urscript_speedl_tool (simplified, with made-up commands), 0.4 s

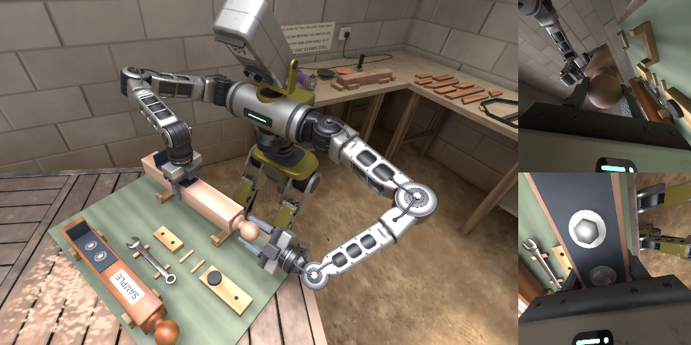R -206 599 589, 0 100 1, 62 0 78, 64. L -9 589 432, -79 0 62, -42 74 -53, 52. Base. Camera 726, 2 66 75, 100 -3 0

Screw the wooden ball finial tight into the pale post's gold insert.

right: speedl(in_tool([0.000, 0.000, 0.000, 0.00, 0.00, 0.00]), a=5)
right: rq_move(130)
left: speedl(in_tool([-0.002, 0.001, 0.001, -0.01, 0.02, 2.21]), a=5)
left: rq_move(157)
set_base([0.000, 0.000, 0.000])
